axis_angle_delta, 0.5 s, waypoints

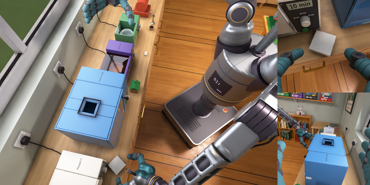R 647 -539 541, 64 77 -7, 77 -63 10, 202, tips 0 -119 232, 37 116 235, 0 116 235, -37 116 235. L 965 96 85, 34 -58 -74, -85 -52 1, 109, tips 0 70 232, 37 -165 206, 0 -67 235, -37 -165 206. Camera 930 168 1159, -25 -37 -89, -84 54 1

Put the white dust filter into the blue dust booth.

right position: -0.1 0.0 0.0; rotation: 0.08 -0.54 0.84 0.2
left position: 1.3 -1.0 -2.4; rotation: 0.98 -0.13 0.15 1.4; gripper: 11.0; thumb: 0.0 0.0 0.0; index: 0.0 0.0 0.0; middle: 0.0 -0.1 0.0; ring: 0.0 0.0 0.0
